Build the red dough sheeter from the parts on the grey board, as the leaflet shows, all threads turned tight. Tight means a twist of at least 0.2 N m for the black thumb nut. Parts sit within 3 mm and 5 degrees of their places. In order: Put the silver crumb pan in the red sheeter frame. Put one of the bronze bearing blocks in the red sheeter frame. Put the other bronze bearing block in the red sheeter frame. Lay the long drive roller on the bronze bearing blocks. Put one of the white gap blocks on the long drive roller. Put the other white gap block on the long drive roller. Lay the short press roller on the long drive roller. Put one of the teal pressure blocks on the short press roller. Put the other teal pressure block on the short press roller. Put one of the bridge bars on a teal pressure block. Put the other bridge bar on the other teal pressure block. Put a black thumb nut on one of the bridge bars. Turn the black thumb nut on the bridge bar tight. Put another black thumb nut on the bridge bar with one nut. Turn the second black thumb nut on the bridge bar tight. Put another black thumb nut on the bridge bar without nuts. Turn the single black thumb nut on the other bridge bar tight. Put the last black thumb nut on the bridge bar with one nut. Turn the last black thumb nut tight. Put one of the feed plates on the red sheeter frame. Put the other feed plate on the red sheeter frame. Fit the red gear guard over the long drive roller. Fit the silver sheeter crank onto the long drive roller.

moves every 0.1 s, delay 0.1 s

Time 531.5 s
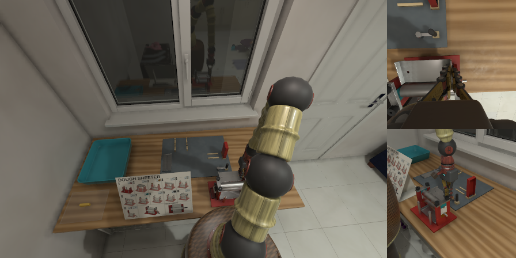C548 R578741367500600500600500508002e567571342

R499498498
hold
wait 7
R500499499
R500501499500500501500
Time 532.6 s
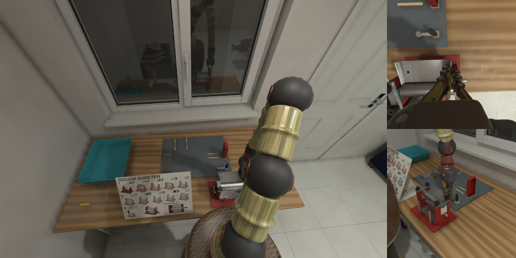C548 R578741367500600500600500508002e567571342

R500503500499500501500
R500504500
R499504499
R499504499
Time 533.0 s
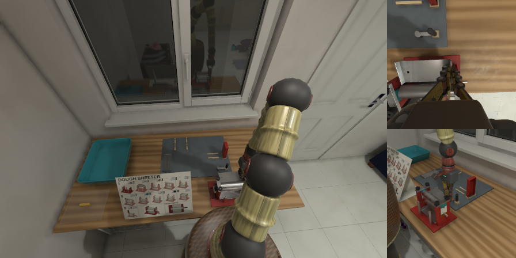C548 R578743367499600499600501508002e568573343

R500504499
R500504498
R500503498
hold
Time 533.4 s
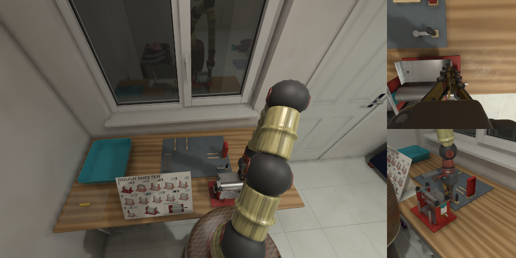C548 R578746367499600499600501508002e569575345

hold
R499499499500499500510
R499499499500499500507
hold
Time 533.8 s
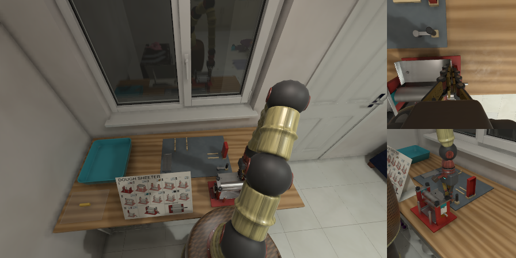C548 R578746367499600499600501509002e569575345

hold
hold
hold
R500497499
R500491498
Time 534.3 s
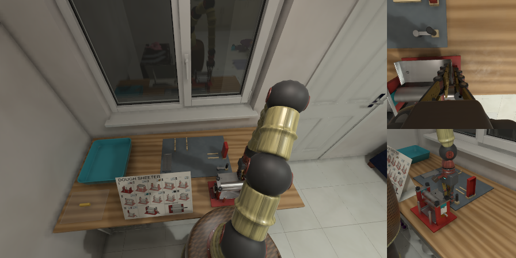C548 R578746367499600499600501509013e569575345

R500485498
R500486499
R500490499
R499495499
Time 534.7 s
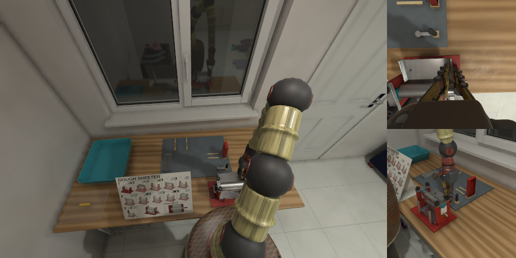C548 R578742367499600499600501509013e568572343

hold
hold
hold
R497488499500499500507
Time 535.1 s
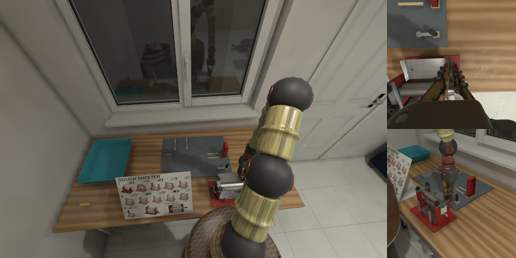C548 R578741367499600499600501509013e567571342

R491478502500497500500
R477479509501493500500
R463488515500488500500
R451494521500484500500
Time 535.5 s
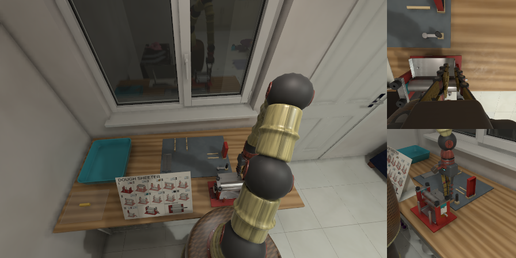C548 R573735369499600500599501514018e562566340

R445496525500482500500
R442496525500481501500
R442496524500480501500
R443496524501480501500
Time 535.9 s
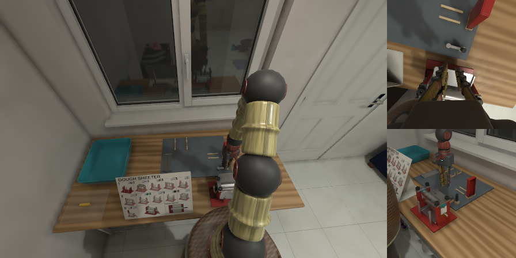C548 R552733379500600499592500539020e546566343

R442497524501480501500
R442500525501480501500
R442502525500481501500
R442504525500481501500
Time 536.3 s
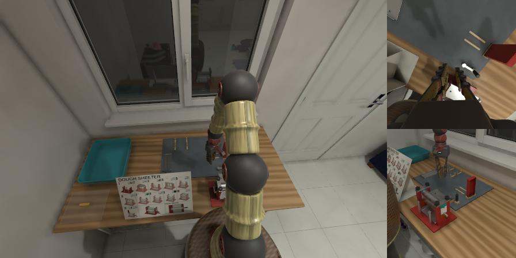C548 R528733391501600499577500564020e530569347

R442506524501481502500
R443509524501480502500
R444510524501480501500
R444513524501481501500
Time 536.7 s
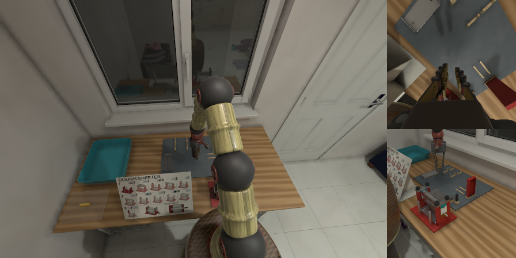C548 R504736401501600499556501583020e515576351

R444515524501482501500
R445516524501481501500
R446516524501481501500
R446517524501481501500
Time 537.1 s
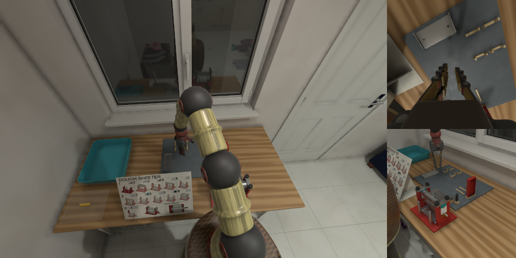C548 R480743412501600499530500595020e501588355

R447517524501482502500
R451516522501483502500
R458516519501485501500
R472519513501490501500
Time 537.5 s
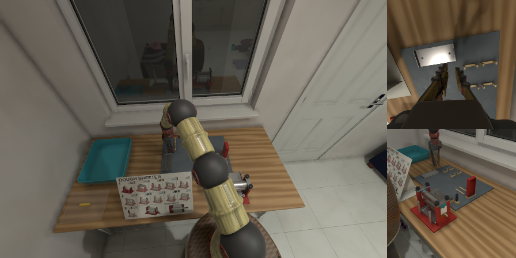C548 R458750422501600499504501600020e490604358

R487520506501495501500
R498516501
R501508501
hold
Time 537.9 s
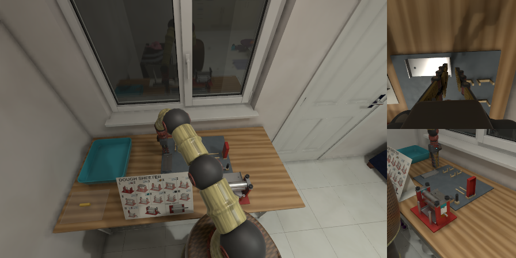C548 R450759426501600500494500600020e485615359

R502500499500500501500
hold
hold
hold
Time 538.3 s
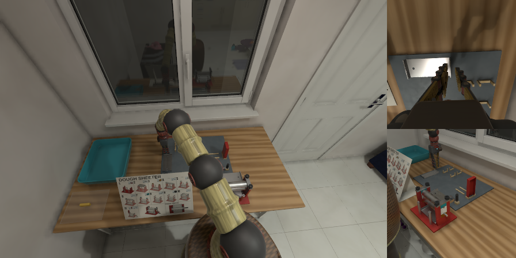C548 R450760426500600500494500600020e485616360

hold
R502498500
R503498500
hold
R502499500
hold
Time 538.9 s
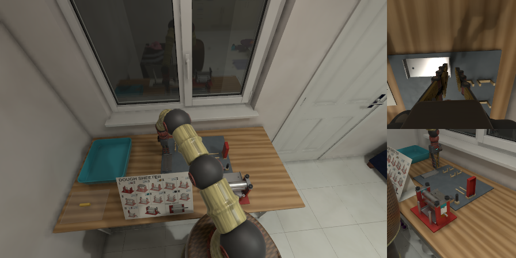C548 R450760426500600500494500600020e485616360

hold
R502507497
R503515496
R503519496
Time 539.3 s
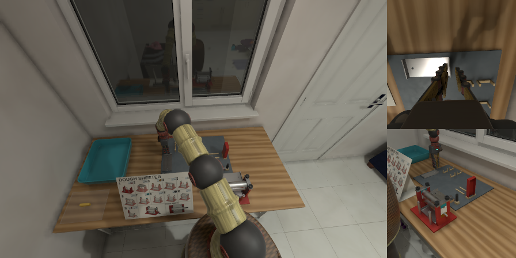C548 R450761427500600500494500600020e485617361

R501515499
R502511498
R502505499
hold
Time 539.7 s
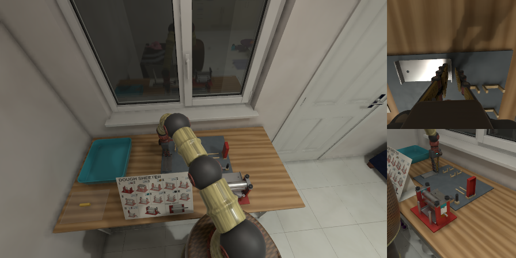C548 R451769425500600500494500600020e485623361

R501500499
hold
hold
hold
R501499499500500501480
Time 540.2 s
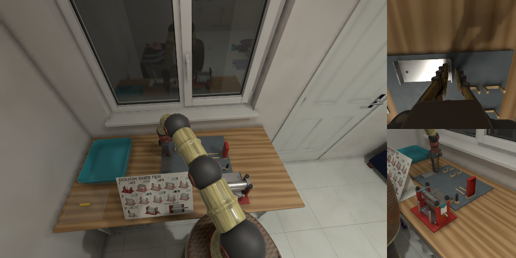C548 R450769426500600500494500600020e484623362

hold
hold
R501500499500500500500
hold
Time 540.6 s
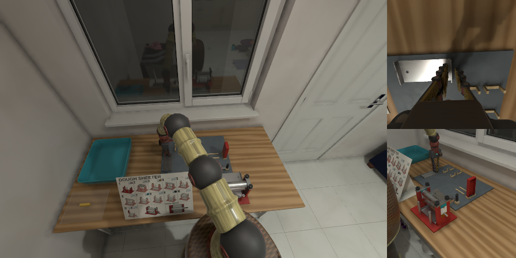C548 R450769426499600500494500600017e485623362

hold
hold
hold
hold
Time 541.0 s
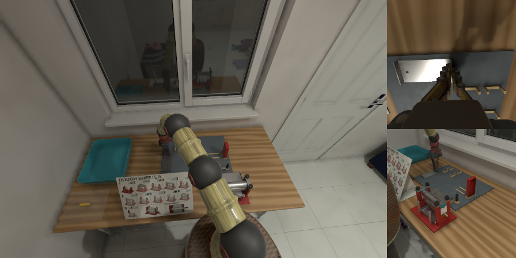C548 R450769426500600500494500600003e485623362

hold
R502491499
R502478499
R504461500500501500500
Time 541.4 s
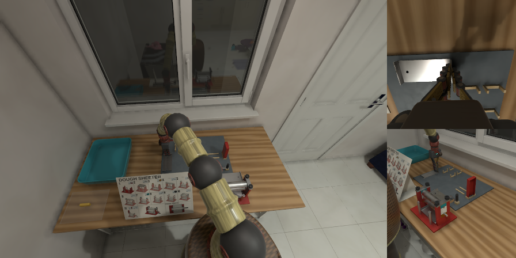C548 R451768425499600500494500600002e485622361

R509447498500502500500
R520442496499505500500
R534446493499508500500
R547459491498511500500
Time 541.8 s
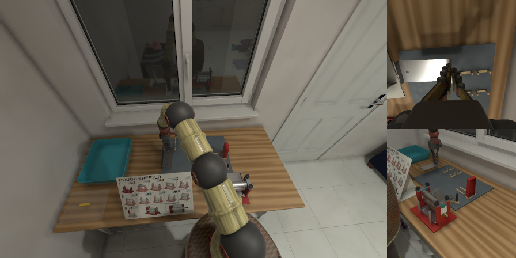C548 R459744424499600501501499600002e492599357

R556471489498514499500
R561480488499515499500
R563485487499515499500
R563486487499516499500
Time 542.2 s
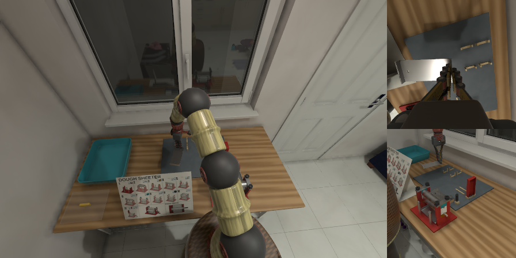C548 R482735419499600501522500598002e505585354

R563486487499516499500
R563486487499516499500
R563486485499515500500
R562487482499516500500
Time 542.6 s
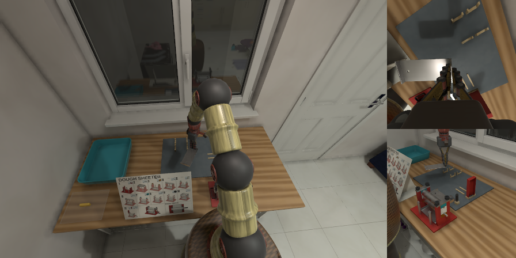C548 R508729413499600500544500590002e520576351

R560486478499516499500
R558487473499517499500
R555488467499517499500
R551489462499517499500
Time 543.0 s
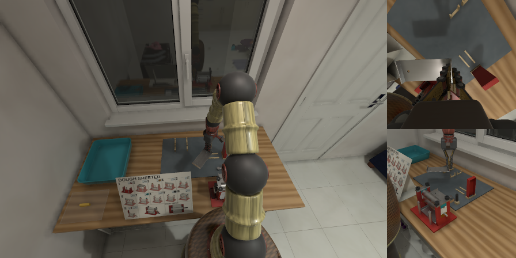C548 R530725404499600501562500579002e531569346

R547489457499517499500
R543490453499517499500
R540491449499517499500
R536492446499516499500
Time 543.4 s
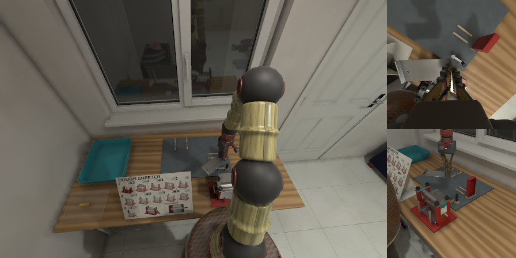C548 R549721386499600501579500561002e542561337

R533492444499516499500
R532493443499516500500
R532493443499516500500
R532493443498516500500
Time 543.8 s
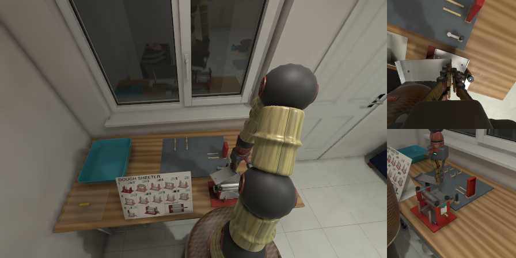C548 R563719363499600501591500541002e551554325

R531493443498516499500
R530496445499515499500
R529500448499514499500
R524512457499512500500
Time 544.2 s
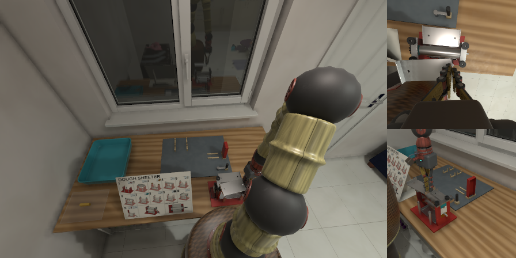C548 R576717340499600501598501519002e559549312

R516530470499509499500
R508544485498505499500
R502549499
R499540510500500500500
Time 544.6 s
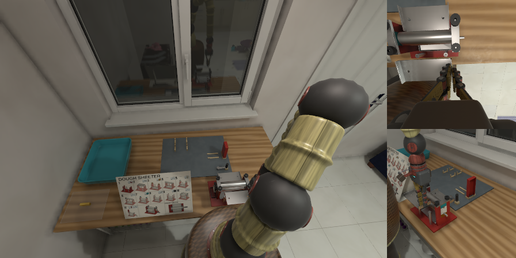C548 R582734330500600499600501508002e574562321

R497524518
R496510517
R497503511
R499500505
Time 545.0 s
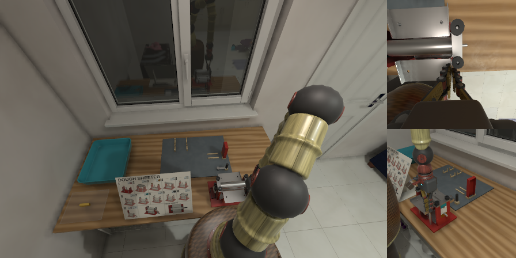C548 R581741336500600500600500508002e575568328

hold
hold
hold
hold
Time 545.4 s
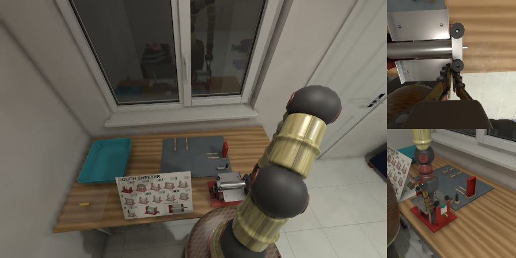C548 R581741337500600500600500508002e575569328

hold
R498498498
hold
hold
R499498499
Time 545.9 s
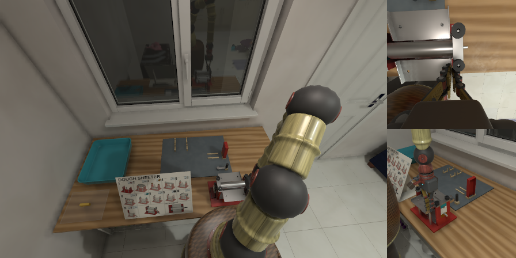C548 R581741337500600500600500508002e574569328

hold
hold
hold
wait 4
R500500499500500501500
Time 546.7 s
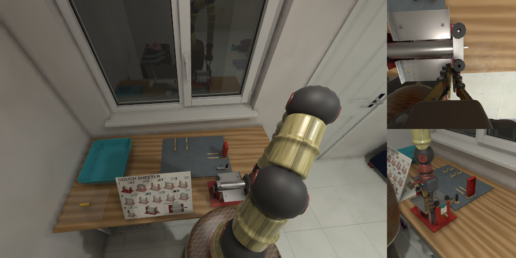C548 R580741337500600500600500508002e574569328

R500502500500499502500
R500504500500499503500
R499504499
R499503499501500501500
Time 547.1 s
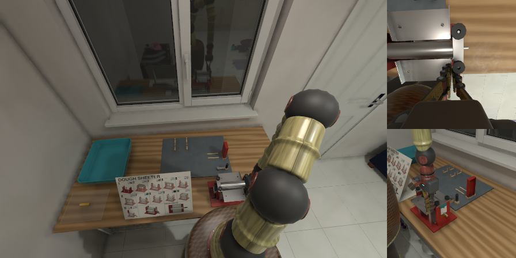C548 R581743337498600499600502509002e573571325

R500504499
R500504499
R500503499
R500501499
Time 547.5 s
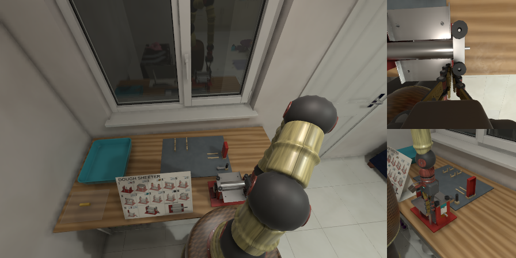C548 R581745338497600500600503509002e573574324

R499498499
hold
hold
hold
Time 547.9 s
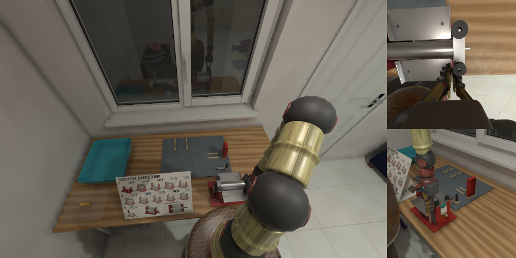C548 R580745338497600500600503509002e573574325

hold
hold
R500499499500500500510
R500499499500500500507
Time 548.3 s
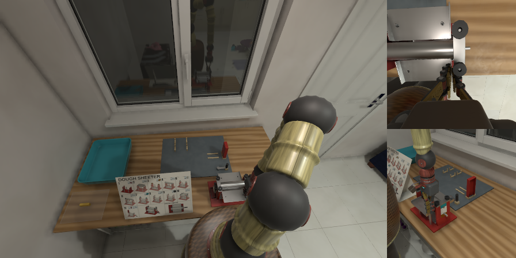C548 R580745338497600500600503509002e573574325

hold
hold
hold
hold
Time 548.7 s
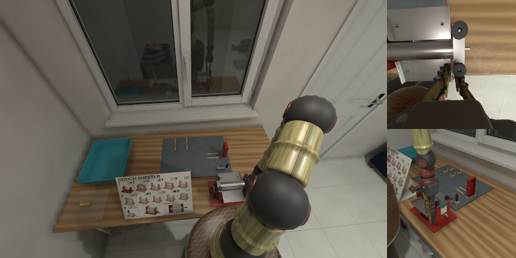C548 R580746338497600500600503509013e573574325

R500496498
R500490498
R500485499
R499487499
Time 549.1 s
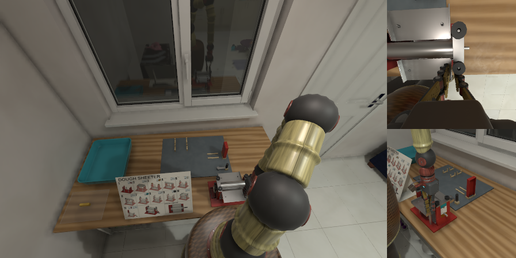C548 R581743338497600500600503509013e573572324

R499492499
hold
hold
hold
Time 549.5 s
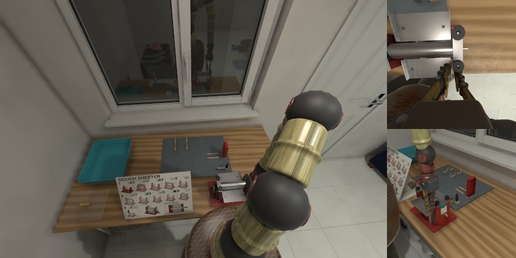C548 R581741338497600500600503509013e572569323

R499498498
R499495498500500500540
R499484499500501500540
R499472503500503500540
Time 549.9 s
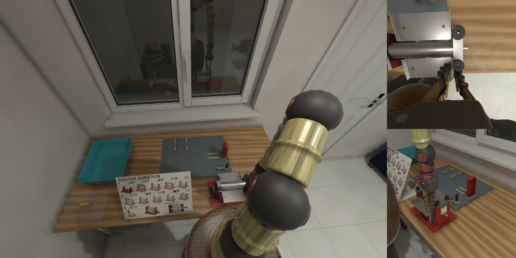C548 R580739338497600499600503509013e572568323

R497460513501507500540
R493457524500513500540
R490462542500520500540
R485471552500526500540
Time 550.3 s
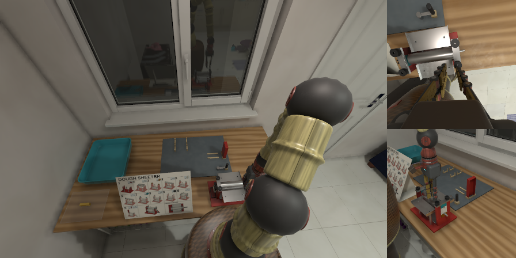C548 R579723346498600500600502494030e565557318

R484479555500529500540
R485481556501530500537
R485484556501530500500
R484488556501531500500
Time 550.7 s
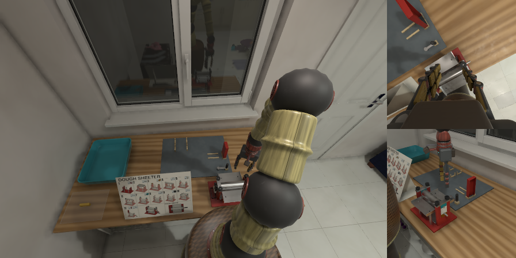C548 R572714372499600500586501449070e555555322

R483493557501531501500
R483498558500531501500
R483503558500531500500
R483507557501530500500
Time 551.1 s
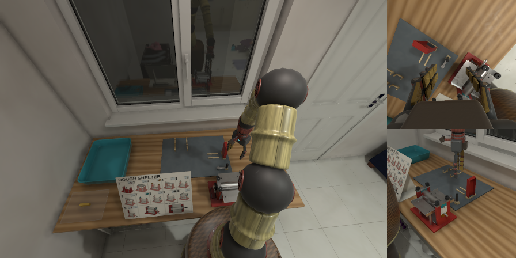C548 R567713394499600500558500419080e552559331

R484509555501530500500
R485510551501528500500
R487511543501523500500
R491513531502517501500
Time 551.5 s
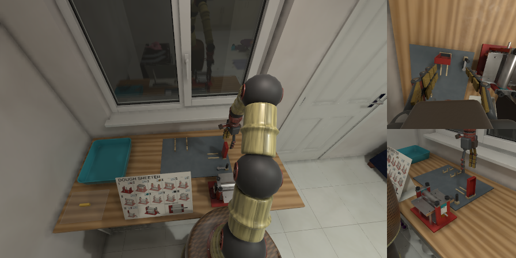C548 R560718417500600499519499402080e549571345

R495517516502510501500
R498518505
R499513500501501500500
R500506499
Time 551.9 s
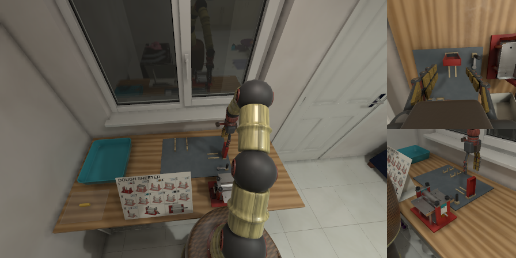C548 R559726423499600499506499400080e548579352

hold
hold
hold
R500508497
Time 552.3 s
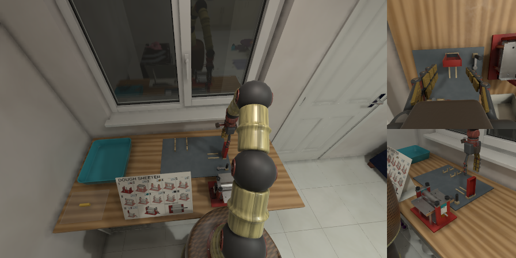C548 R559727423499600500506500400080e548581353

R500518496500500499500
R500523496
R500520498
R500518498
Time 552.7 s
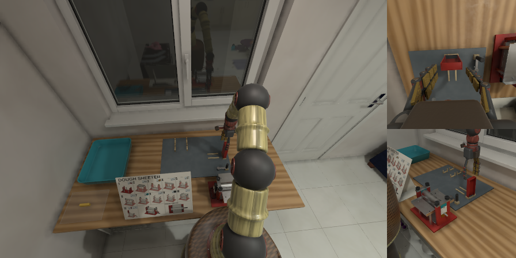C548 R559735423500600499506499400080e548585355

R500515498
R500510498
R500505498
R499501499
